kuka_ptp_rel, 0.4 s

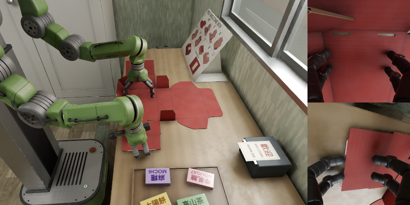R joints 15 -10 39 77 148 132 19, 477 -236 8, 10 26 -96, -22 95 23, 46, tips 18 -31 131, 18 31 131, -18 31 131, -18 -36 131. L joints -17 -10 54 60 47 -131 -116, 477 73 16, 0 1 -100, 100 -1 0, 110, tips 18 63 147, 18 -63 146, -18 -64 146, -18 64 146. Torso joints 645. Base. Camera 500 -739 646, 5 76 -65, 100 -6 0

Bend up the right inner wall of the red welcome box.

R: PTP_REL {A1 0.33, A2 -7.95, A3 -4.89, A4 14.13, A5 12.07, A6 -19.14, A7 15.15}
R: GRIP(46.2)
R: SET_ring({ring_x 0.0, ring_y 3.0, ring_z -0.7})
L: GRIP(94.9)
L: SET_middle({middle_x 0.0, middle_y 1.1, middle_z 0.6})
L: SET_ring({ring_x 0.0, ring_y -0.9, ring_z 0.7})
